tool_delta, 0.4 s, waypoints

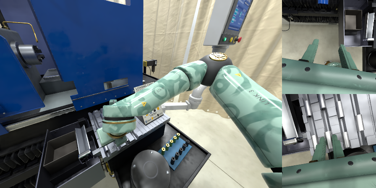R -107 340 253, -27 88 39, 82 0 57, 17. L -413 165 19, -20 87 46, 92 0 39, 50. Base. Head -23 29. Camera 543, 0 48 88, 100 0 0

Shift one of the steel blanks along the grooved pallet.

R491500517500500500483 L500500500 B500500500
